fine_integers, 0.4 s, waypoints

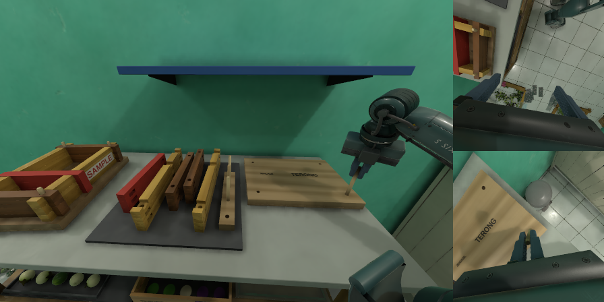R 317 -538 963, 13 -22 -97, -87 -49 0, 9. L 400 422 1156, 0 -1 -100, -94 34 0, 110. Base. Camera 113 -35 1239, 81 -34 -47, -39 -92 0
31702,-53766,96276,25811,-15159,3385,880,40035,42237,115580,18059,-25661,110,11000,0,0,0

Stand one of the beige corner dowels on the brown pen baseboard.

31730,-53740,93697,25818,-15169,3401,24,40059,42216,115581,18059,-25660,108,11000,-2,6,1
